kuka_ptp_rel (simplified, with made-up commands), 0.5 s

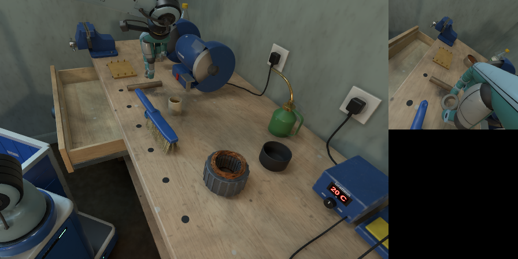R joints -49 -7 18 94 39 71 -89, 480 458 1017, -1 0 -100, -59 80 1, 21, tips 19 29 148, 19 80 149, 8 54 74, -12 51 67, -26 50 60. Camera 815 -197 1378, -18 75 -64, 95 30 9

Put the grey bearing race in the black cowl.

PTP_REL {A1 10.92, A2 6.25, A3 -0.80, A4 -6.64, A5 -0.26, A6 2.72, A7 -1.78}
GRIP(5.1)
